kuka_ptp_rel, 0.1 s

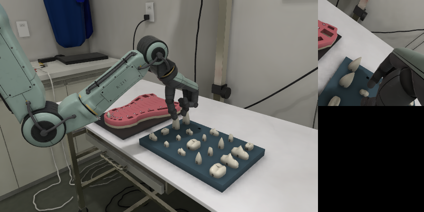R joints 11 9 116 10 -90 -14, 596 -48 870, -1 0 -100, 100 10 -1, 11, tips 19 35 148, 21 77 150, 8 52 89, -13 49 79. Torso joints 617. Camera 138 -660 1209, 48 79 -38, 85 -53 -3

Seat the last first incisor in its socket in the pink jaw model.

PTP_REL {A1 2.28, A2 2.07, A3 -3.51, A4 1.84, A5 0.92, A6 -2.52}
GRIP(11.0)
